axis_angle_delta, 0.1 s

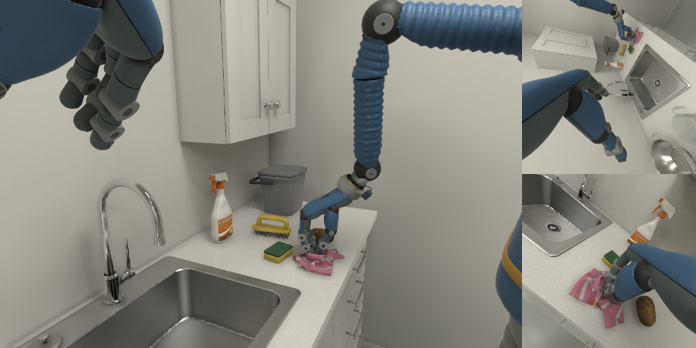R 634 -258 43, -1 1 -100, 98 17 -1, 0, tips 31 77 195, 37 101 198, 7 80 199, -22 88 194. L 645 579 519, 70 12 -71, -17 98 0, 154, tips 26 18 196, 36 -165 199, 7 -168 200, -22 -169 194. Camera 336 738 550, 44 -87 -23, -89 -45 -2

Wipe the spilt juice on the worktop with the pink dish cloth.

right position: 2.3 2.1 -1.9; rotation: -0.45 -0.88 -0.14 0.7; gripper: 0.0; thumb: -0.1 1.9 -0.9; index: 0.0 -0.8 -0.2; middle: 0.0 -0.8 -0.4; ring: 0.0 0.0 0.0
left position: 0.0 0.0 0.0; rotation: 0.45 0.85 0.28 0.1; thumb: 0.0 0.0 0.0; index: 0.0 -0.2 0.0; middle: 0.0 0.0 0.0; ring: 0.0 0.0 0.0
